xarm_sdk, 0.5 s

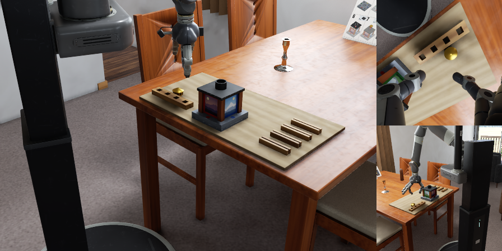R 435 277 151, 1 3 -100, 24 97 3, 57, tips 0 -41 176, 30 125 157, 0 39 178, -30 124 157. Base. Camera -96 -1181 765, 30 82 -49, 94 -35 -1
arm.set_servo_cartesian([435.3, 276.9, 151.4, 178.4, 0.3, 166.2])
arm.set_gripper_position(320)
arm.move_thumb(0.0, -41.2, 175.6)
arm.move_index(30.3, 124.9, 156.6)
arm.move_middle(0.0, 39.5, 178.2)
arm.move_ring(-30.3, 124.2, 157.3)
base.move(0.0, 0.0, 0.0)

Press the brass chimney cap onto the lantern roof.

arm.set_servo_cartesian([418.2, 323.9, 77.0, 177.3, 0.1, 190.8])
arm.set_gripper_position(324)
arm.move_thumb(0.0, -41.6, 175.7)
arm.move_index(30.3, 124.9, 156.5)
arm.move_middle(0.0, 39.2, 178.2)
arm.move_ring(-30.3, 124.5, 157.0)
base.move(-0.1, 0.0, 0.0)
